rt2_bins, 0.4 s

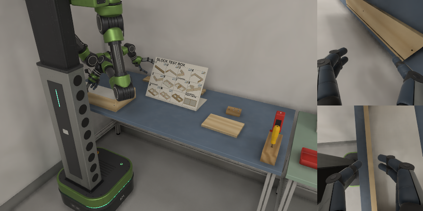R 132 61 120, 6 50 -86, 100 0 7, 36, tips 0 -27 146, 12 26 147, -12 26 146. L 690 -72 117, 49 -70 -52, -5 57 -82, 105, tips 0 62 145, 12 -60 146, -12 -60 147. Base. Camera -986 -1157 905, 74 44 -50, 51 -86 -1

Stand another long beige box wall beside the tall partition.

0 128 128 128 128 128 128 182 128 128 128 128 128 128 128 128 128 119 114 115 183 112 40 43 128 128 128 128 128 128 128 128 128 128 128 128
